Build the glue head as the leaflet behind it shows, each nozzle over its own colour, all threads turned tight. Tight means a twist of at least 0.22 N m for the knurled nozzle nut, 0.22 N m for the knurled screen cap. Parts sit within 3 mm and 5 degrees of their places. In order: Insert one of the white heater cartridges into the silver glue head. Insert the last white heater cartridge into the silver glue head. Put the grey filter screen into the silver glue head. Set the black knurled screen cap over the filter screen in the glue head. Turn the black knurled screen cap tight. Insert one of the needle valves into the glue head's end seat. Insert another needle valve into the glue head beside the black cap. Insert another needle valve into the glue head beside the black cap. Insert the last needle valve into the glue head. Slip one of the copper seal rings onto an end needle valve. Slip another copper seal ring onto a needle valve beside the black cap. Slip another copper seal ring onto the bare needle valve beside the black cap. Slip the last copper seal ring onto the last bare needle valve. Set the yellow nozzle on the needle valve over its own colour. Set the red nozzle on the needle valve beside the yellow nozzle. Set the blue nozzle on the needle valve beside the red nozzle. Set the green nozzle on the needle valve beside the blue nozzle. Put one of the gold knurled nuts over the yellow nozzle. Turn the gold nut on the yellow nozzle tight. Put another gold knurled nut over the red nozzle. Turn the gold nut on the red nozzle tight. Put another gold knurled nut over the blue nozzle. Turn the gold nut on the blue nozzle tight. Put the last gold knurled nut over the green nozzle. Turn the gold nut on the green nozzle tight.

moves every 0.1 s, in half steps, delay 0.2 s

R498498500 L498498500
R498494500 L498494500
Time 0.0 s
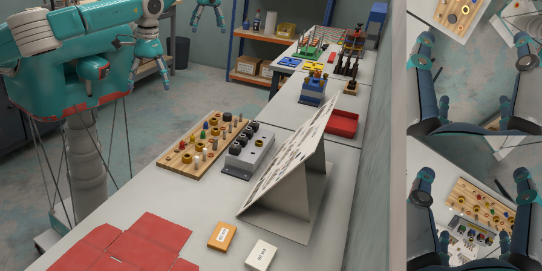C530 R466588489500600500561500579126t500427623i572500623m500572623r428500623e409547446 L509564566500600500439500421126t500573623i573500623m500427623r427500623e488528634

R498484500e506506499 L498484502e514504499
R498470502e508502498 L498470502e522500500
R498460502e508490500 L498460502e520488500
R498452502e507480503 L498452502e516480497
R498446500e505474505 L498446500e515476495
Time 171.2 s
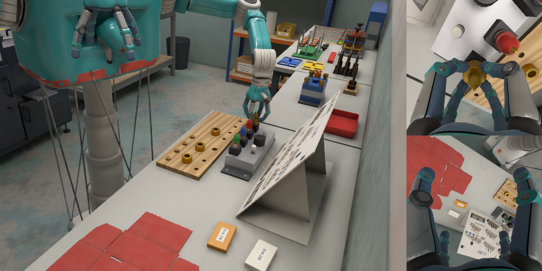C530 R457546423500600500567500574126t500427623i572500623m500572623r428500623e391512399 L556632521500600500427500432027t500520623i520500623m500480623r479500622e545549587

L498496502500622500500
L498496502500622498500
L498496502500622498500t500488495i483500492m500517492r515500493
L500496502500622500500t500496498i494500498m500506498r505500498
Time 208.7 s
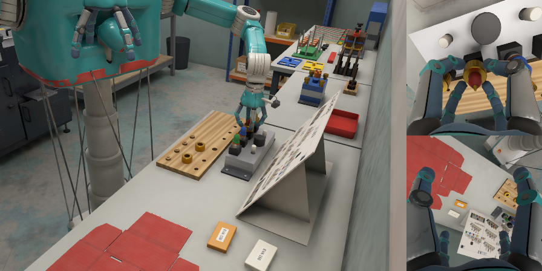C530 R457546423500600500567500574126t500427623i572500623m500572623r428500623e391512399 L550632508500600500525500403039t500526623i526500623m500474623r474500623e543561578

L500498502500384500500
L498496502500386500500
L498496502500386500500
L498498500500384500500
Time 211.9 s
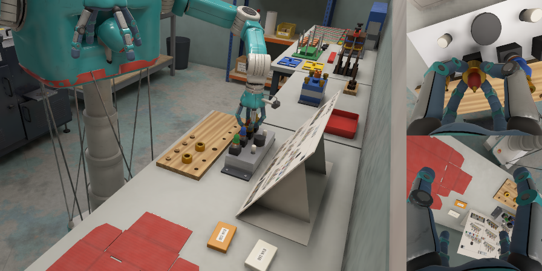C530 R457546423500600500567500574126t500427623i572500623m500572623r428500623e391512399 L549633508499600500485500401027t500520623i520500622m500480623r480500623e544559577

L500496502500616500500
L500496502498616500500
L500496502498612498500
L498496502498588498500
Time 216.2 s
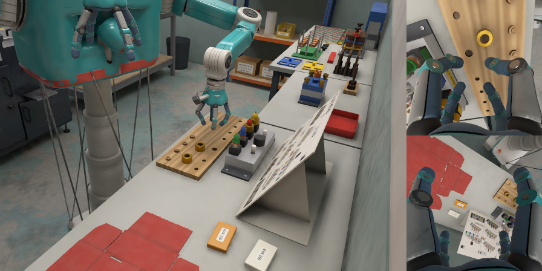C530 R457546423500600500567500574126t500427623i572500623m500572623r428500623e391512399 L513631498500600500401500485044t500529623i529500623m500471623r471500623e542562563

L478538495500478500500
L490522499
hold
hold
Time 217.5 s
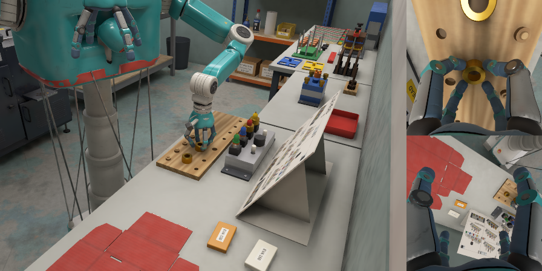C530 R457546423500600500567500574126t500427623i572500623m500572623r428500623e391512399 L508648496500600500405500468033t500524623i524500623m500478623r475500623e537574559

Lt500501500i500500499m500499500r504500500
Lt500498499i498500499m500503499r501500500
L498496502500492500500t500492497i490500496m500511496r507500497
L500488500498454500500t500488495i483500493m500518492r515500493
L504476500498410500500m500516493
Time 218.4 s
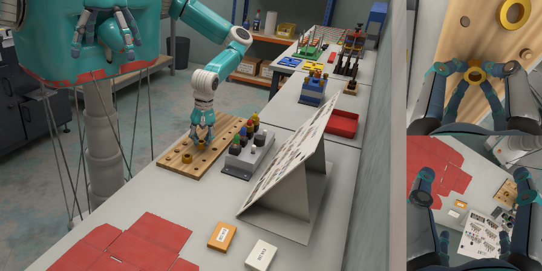C530 R457546423500600500567500574126t500427623i572500623m500572623r428500623e391512399 L510642496500600500445500417028t500522623i520500623m500481623r479500623e536576563

L544444498500386502500
L548446499500386500500
L550448499500386500500
L550450499500384500500
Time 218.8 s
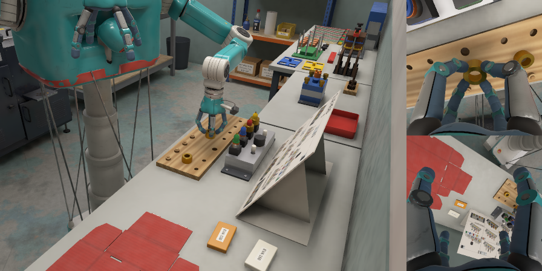C530 R457546423500600500567500574126t500427623i572500623m500572623r428500623e391512399 L519631496499600500526500403027t500522623i520500623m500481623r479500622e537575566

L552452497500384500500
L554454497500386500500
L554460497500386500500e506488498
L552468497500386500500e508484498
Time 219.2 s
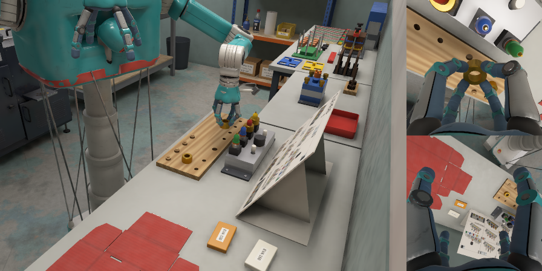C530 R457546423500600500567500574126t500427623i572500623m500572623r428500623e391512399 L530621495500600500590500456027t500522623i520500623m500481623r479500622e538574567

L544480498500386500500
L534494500500386500500e500498498
L520508501500386500500e500500500
L512512499500394500500
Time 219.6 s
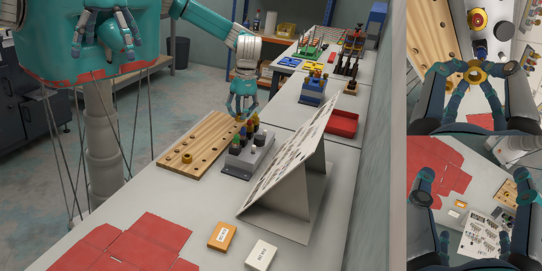C530 R457546423500600500567500574126t500427623i572500623m500572623r428500623e391512399 L541616495500600500592500538027t500522623i520500623m500481623r479500622e539573566

L504508500498434500500
L500500500498474500500
L498498502
Lm499521489r518500491
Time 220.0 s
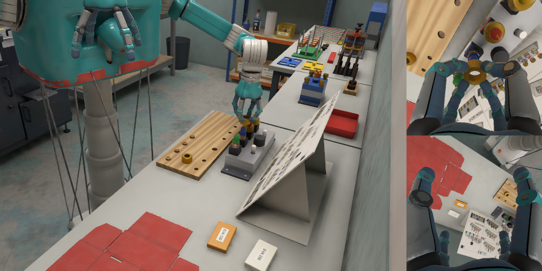C530 R457546423500600500567500574126t500427623i572500623m500572623r428500623e391512399 L543619495500600500555500584027t500522623i520500623m500481623r479500622e538574566

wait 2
L496500500
L496506498
L496514498502500500500
L498518500
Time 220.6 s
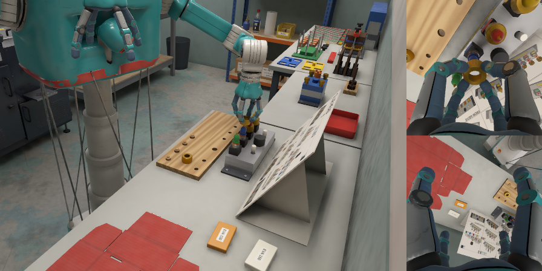C530 R457546423500600500567500574126t500427623i572500623m500572623r428500623e391512399 L543619494500600499553501585027t500522623i520500623m500481623r479500622e538575566

L498524502500500500500
L498526502
L498528500
L498526500
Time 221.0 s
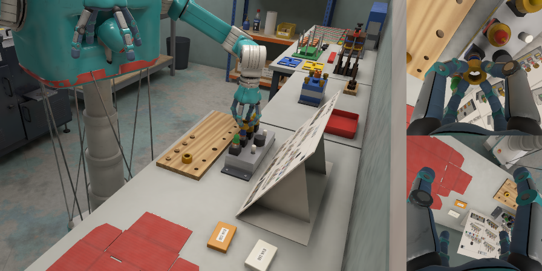C530 R457546423500600500567500574126t500427623i572500623m500572623r428500623e391512399 L543624494500600500553500585027t500522623i520500623m500481623r479500622e537577566

L498522500m499521489
L500514500m499521489
L500506502m499521489
Lm499520489
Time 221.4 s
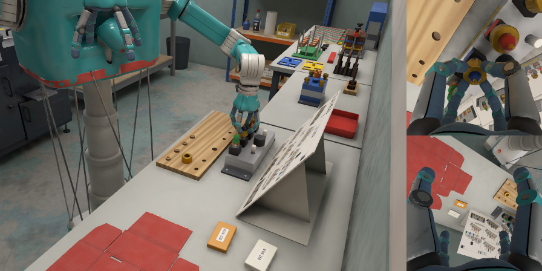C530 R457546423500600500567500574126t500427623i572500623m500572623r428500623e391512399 L542630494500600500553500585027t500522623i520500623m500481623r479500622e535579566

Lm499520489
Lm499520489
L498498502500508500500t500485493i478500489m499522488r519500491
L498498502500550500500t500484493i477500488m499523487r520500490
L498498502500594500500m499523487
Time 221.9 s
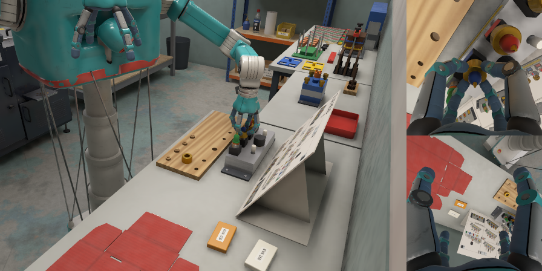C530 R457546423500600500567500574126t500427623i572500623m500572623r428500623e391512399 L542631494500600500554500584027t500522623i520500623m500481623r479500622e535579566

L498498502500616498500m498523487r521500489
L498498502500622498500t500484492m498523487
L500498502500622500500m498523487
L500498502500620500500m498523487
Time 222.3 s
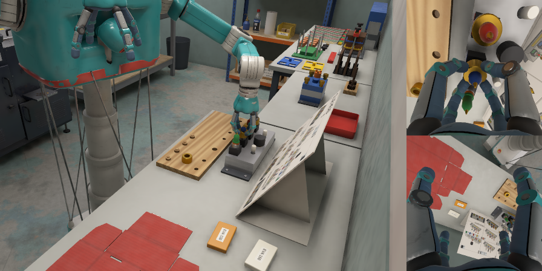C530 R457546423500600500567500574126t500427623i572500623m500572623r428500623e391512399 L542631494500600500591500542027t500521623i520500623m500481623r479500622e537575566

L500498502500620500500m498523487
L500498502500622498500m498524487
L500498502500622498500m498523487
L500498502500622500500m498524487
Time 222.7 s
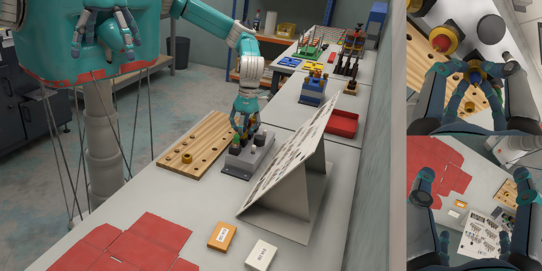C530 R457546423500600500567500574126t500427623i572500623m500572623r428500623e391512399 L542631495500600500590500456027t500521623i520500623m500481623r479500622e540570566

L500498502500622500500m498523487
L500498500500622500500m498523487
L500498500500622500500m498523487r521500490
L500498500500622500500m498524487
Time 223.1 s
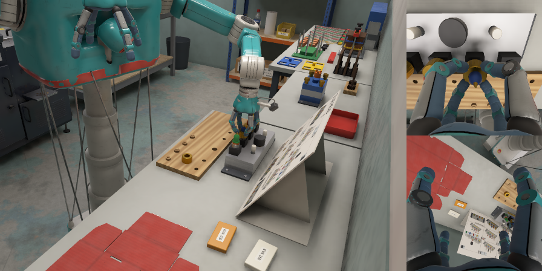C530 R457546423500600500567500574126t500427623i572500623m500572623r428500623e391512399 L543631495500600500510500401027t500521623i520500623m500481623r479500622e542564566

L500496500500622500500m498523487
L500498500500620498500m498524487
L500498500498620500500m498523487
L500496500500622500500m498523487
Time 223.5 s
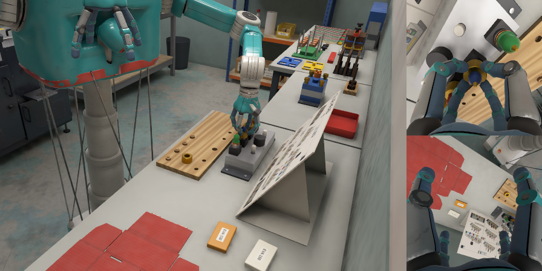C530 R457546423500600500567500574126t500427623i572500623m500572623r428500623e391512399 L543631494500600500429500430027t500521623i520500623m500481623r479500623e543561565

L498498500500622498500m498523487
L498498500500622498500m498523487
L498498500500622500500m498523487
L498498500500622500500t500488495i483500492m498518491r516500493
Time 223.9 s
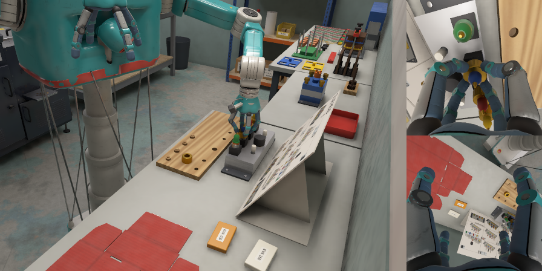C530 R457546423500600500567500574126t500427623i572500623m500572623r428500623e391512399 L543631494500600500400500501027t500521623i520500623m500481623r479500623e543559564

L498498500500622500500t500496499i494500498m499507498r506500498
L498498500500614500500t500501500i501500500m500499500r499500500
L498498500500572500500t500502500i502500500m500498500r498500500
L498498502500526498500t500503500i503500500m500497500r497500500
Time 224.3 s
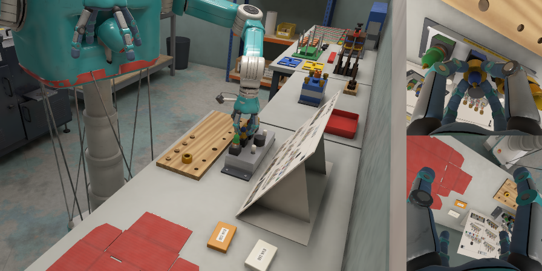C530 R457546423500600500567500574126t500427623i572500623m500572623r428500623e391512399 L543631494500600500447500585029t500522623i521500623m500480623r479500623e544555563

Lt500503500i503500500m500497500r497500500
L498498502500500500500
Lt500500499i502500500m500496500
Lt500500499i502500500r499500500
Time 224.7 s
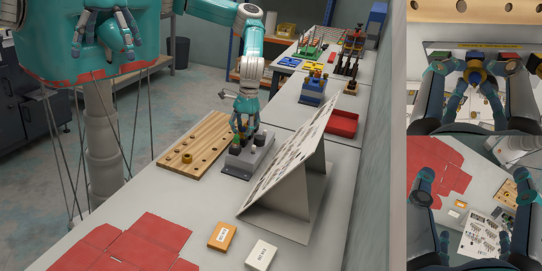C530 R457546423500600500567500574126t500427623i572500623m500572623r428500623e391512399 L543631494500600500466500594036t500526623i524500623m500477623r475500623e544555563

L500496500500492500500r499500500
L500496500500450500500
L498498502500406500500t500501501
L498498502500384500500
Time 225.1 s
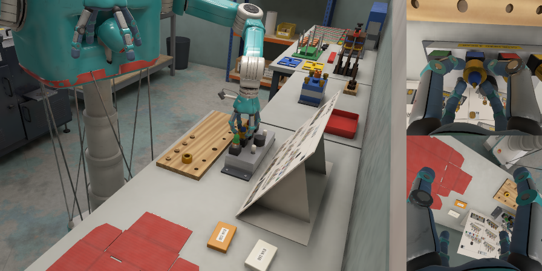C530 R457546423500600500567500574126t500427623i572500623m500572623r428500623e391512399 L543631494500600500452500588039t500526622i526500623m500474623r474500623e544555563

L498496500500380500500
L498498502500378500500
L500498502500378500500
L500496502498378500500
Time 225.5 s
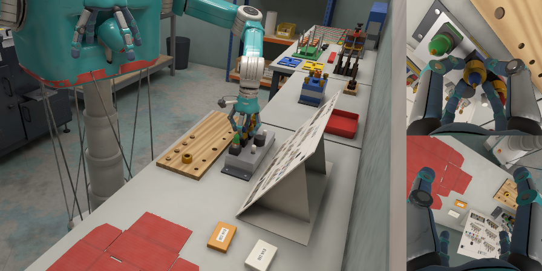C530 R457546423500600500567500574126t500427623i572500623m500572623r428500623e391512399 L543631494500600500405500531040t500527623i526500623m500474623r474500623e544557564

L498496500498378500500
L498498502500378500500
L500498500500380500500
L500498502500380500500
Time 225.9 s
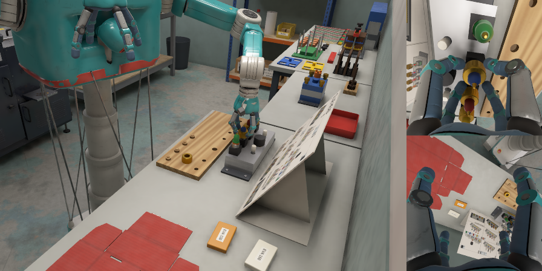C530 R457546423500600500567500574126t500427623i572500623m500572623r428500623e391512399 L543631494500600500423500436040t500527623i526500623m500474623r474500623e543561565

L498496502500378500500
L498496500498378500500e492524504
L498498500498378500500
L498498502500378502500
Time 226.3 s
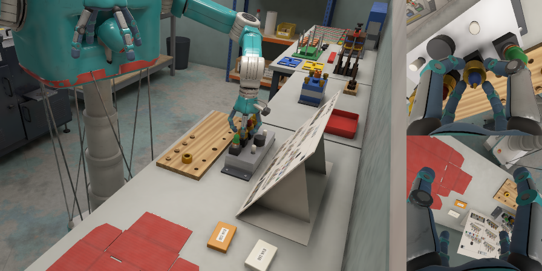C530 R457546423500600500567500574126t500427623i572500623m500572623r428500623e391512399 L543631494500600500502500400040t500527623i526500623m500474623r474500623e542565565

L498498502500380502500
L498498500500380500500
L498496500500378500500
L498496502500378500500
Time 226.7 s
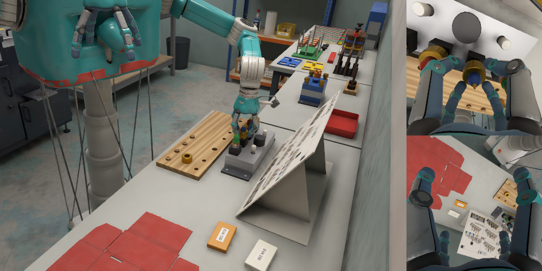C530 R457546423500600500567500574126t500427623i572500623m500572623r428500623e391512399 L543631494500600500579500439040t500527623i526500623m500474623r474500623e540569566

L500498502500378500500
L500498500500380500500
L500498500500378500500t500495500i495500500m500505500r504500500
L498496502500378500500t500494500m500506500r505500500
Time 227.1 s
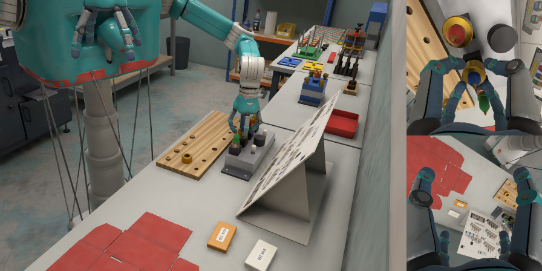C530 R457546423500600500567500574126t500427623i572500623m500572623r428500623e391512399 L543631494500600500599500513040t500527623i526500623m500474623r474500623e539572566

L498496500498388500500t500494500i495500500r505500500
L500496500498430500500t500494500i499500500m500506500r505500500
L498498500500474500500t500499499m500501499r505500500
Lt500500499r505500500
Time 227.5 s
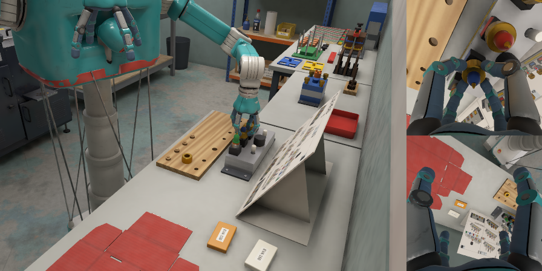C530 R457546423500600500567500574126t500427623i572500623m500572623r428500623e391512399 L543631494500600500555500583030t500522624i523500624m500478624r478500623e536578566

Lt500492497i489500496m500511496r508500497
Lt500486495i482500493m500517493r514500493
Lt500485494i481500491m500519492r516500491
Li482500492m500518492
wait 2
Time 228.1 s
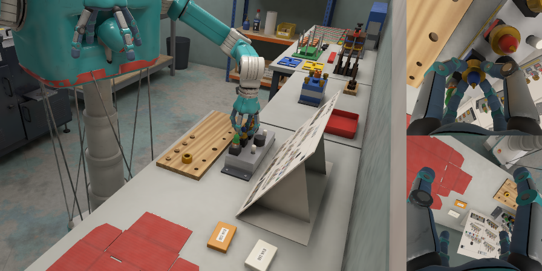C530 R457546423500600500567500574126t500427623i572500623m500572623r428500623e391512399 L543631494500600500554500584028t500521624i522500623m500480623r481500623e536578566

L496496500500548500500
L496498502500598500500
L498498502500620500500m500518491r517500491
L498498502500622500500t500484492i480500490m500520490r519500490
L498498502500622500500t500483491i478500488m500523488r521500488
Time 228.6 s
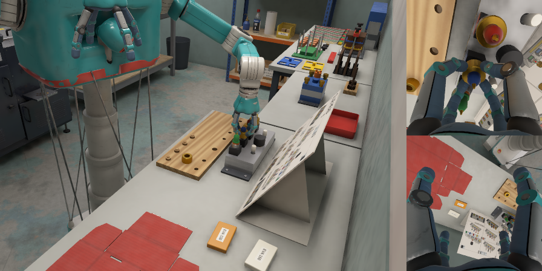C530 R457546423500600500567500574126t500427623i572500623m500572623r428500623e391512399 L543631494500600500591500542028t500521624i521500623m500480623r480500623e538574566

L498496502500620500500t500487494i483500492m500517492r515500493
L498496502500620498500t500486494i482500492m500518492r516500492
L498498502500622498500t500487494i483500492m500517492
L498498502500622500500
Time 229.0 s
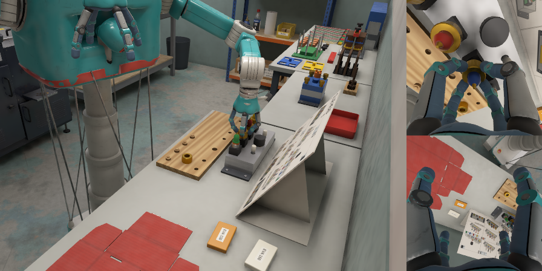C530 R457546423500600500567500574126t500427623i572500623m500572623r428500623e391512399 L543631494500600500590500456027t500520623i521500623m500480623r480500623e540569566

L498496502500622500500r516500493
L500498500500622498500
L500498500500622498500
L500496500500620500500t500486494i482501492m500519492r517500492
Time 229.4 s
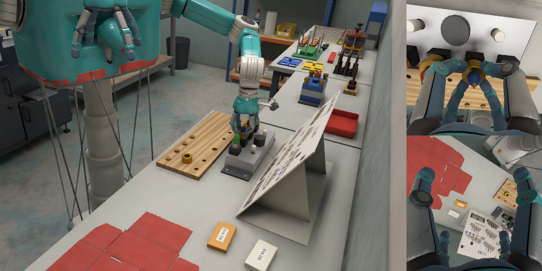C530 R457546423500600500567500574126t500427623i572500623m500572623r428500623e391512399 L543631494500600500532500405028t500520623i521500623m500480623r480500623e541566566

L500496500500620500500t500485493i481500491m500520490r518500491
L500496500500622500500
L500496500500622500500t500486494i482500492m500519491r517500492
L500496500500622500500t500485493i480500490m500521490r519500490
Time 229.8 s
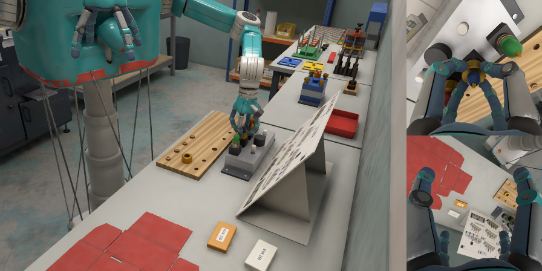C530 R457546423500600500567500574126t500427623i572500623m500572623r428500623e391512399 L543631494500600500437500422027t500520623i521500623m500479623r480500623e543561565

L500498498498622500500t500483492i478500489m500523488r521500489
L498496498498622500500t500482491i477500488m500524487r522500488
L498496498500622500500
L498498498500622498500t500483491
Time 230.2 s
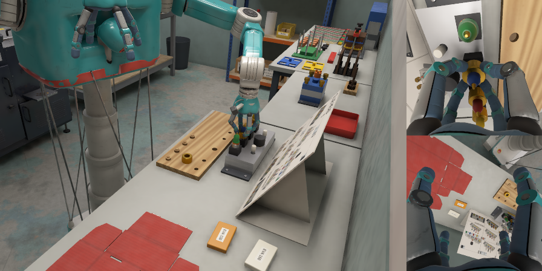C530 R457546423500600500567500574126t500427623i572500623m500572623r428500623e391512399 L543631494500600500400500500027t500520623i521500623m500480623r480500623e543558564

L498496498500622498500t500487494i482500492m500519492r517500492
L498496500500622500500t500495498i494500498m500506498r506500498
L498498500500614500500t500501500i501500500m500499500r499500500
L498498500500572500500t500502500i502500500m500498500r498500500
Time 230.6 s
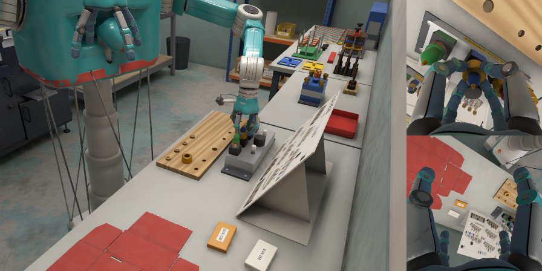C530 R457546423500600500567500574126t500427623i572500623m500572623r428500623e391512399 L543631494500600500438500579028t500520623i521500623m500479624r480500623e544556563

Lt500503500i503500500m500497500r497500500
L498498500500504500500t500504500i504500500m500496500r496500500
Lt500504500r496500500
L498498502500494500500
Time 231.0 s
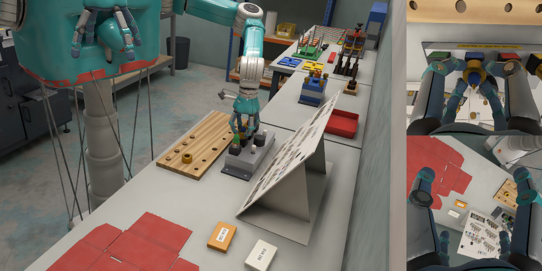C530 R457546423500600500567500574126t500427623i572500623m500572623r428500623e391512399 L543631494500600500466500594035t500524624i524500623m500476624r477500623e544555563

L498498502500454500500
L498496502500410500500
L498496500500386500500
L498498500500380500500
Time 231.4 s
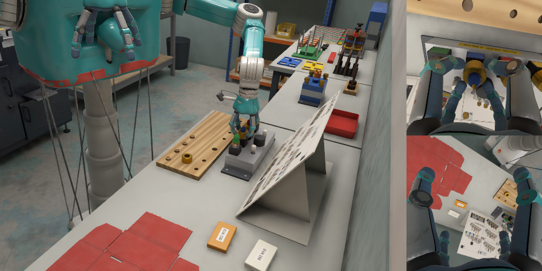C530 R457546423500600500567500574126t500427623i572500623m500572623r428500623e391512399 L543631494500600500446500584040t500527624i527500624m500474624r474500623e544555563

L500498500498378500500
L500498502498378500500
L500496502500378500500
L498496502500378502500
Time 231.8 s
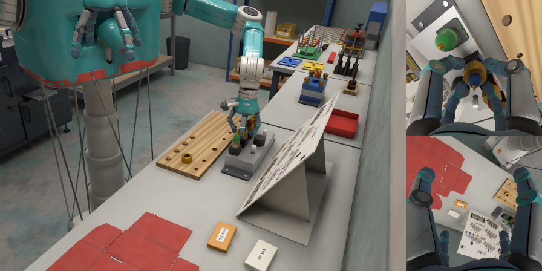C530 R457546423500600500567500574126t500427623i572500623m500572623r428500623e391512399 L543631494500600500400500500040t500527624i527500624m500474624r474500623e543558564

L498496502500378500500
L498498502500380500500e494522506
L498498500498380500500
L498498500500378500500
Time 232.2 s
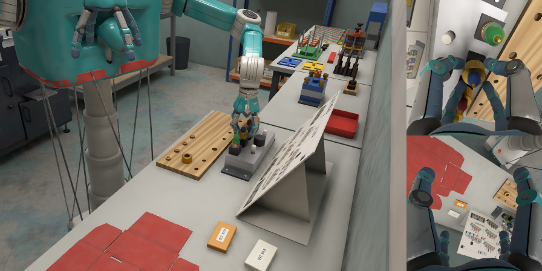C530 R457546423500600500567500574126t500427623i572500623m500572623r428500623e391512399 L543631494500600500438500422040t500527624i527500624m500474624r474500623e543562565

L498496500500378500500
L498498502500378500500
L500498502500380500500
L500498502500380500500
